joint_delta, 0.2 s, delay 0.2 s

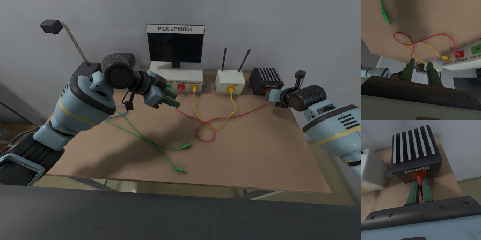R joints 64 44 -37 83 34 -50 -152, 686 -390 39, 75 -1 -66, -1 -100 0, 10. L joints 73 28 -43 106 68 -76 -17, 533 43 141, 23 -66 -72, 95 32 1, 32. Torso joints 402. Base. Head 3 55. Camera 185 4 516, 57 3 -82, 5 -100 0

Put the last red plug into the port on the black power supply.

R523478492451505518478490 L530525455494523539138500 B500500500
